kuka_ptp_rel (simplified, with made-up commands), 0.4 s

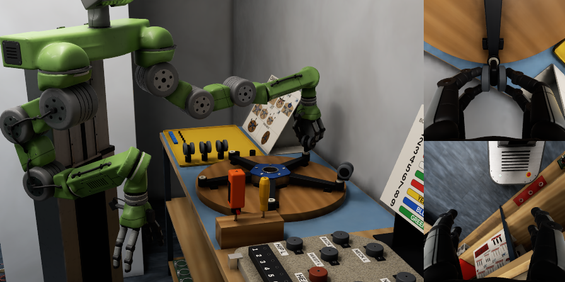R joints -5 -68 72 110 118 151 33, 266 -181 52, 0 0 -100, 0 100 0, 126, tips 18 -74 147, 18 74 147, -18 74 147, -18 -74 147. L joints 57 54 30 16 34 -114 -33, 412 745 124, 1 12 -99, -97 22 2, 37, tips 18 25 146, 18 -28 146, -18 -27 146, -18 26 146. Torso joints 657. Base. Camera 1048 -1172 782, -46 83 -32, 87 49 -1

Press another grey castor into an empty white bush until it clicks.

R: PTP_REL {A1 -0.31, A2 -0.01, A3 0.21, A4 -0.16, A5 -0.22, A6 0.18, A7 0.13}
L: PTP_REL {A1 0.02, A2 0.48, A3 -1.88, A4 0.19, A5 -0.84, A6 1.66, A7 -0.82}
L: GRIP(21.9)
L: SET_thumb({thumb_x -0.9, thumb_y -0.9, thumb_z -0.2})
L: SET_index({index_x 0.0, index_y 2.1, index_z -1.2})
L: SET_middle({middle_x 0.0, middle_y 2.1, middle_z -1.0})
L: SET_ring({ring_x 0.0, ring_y -1.8, ring_z -1.0})
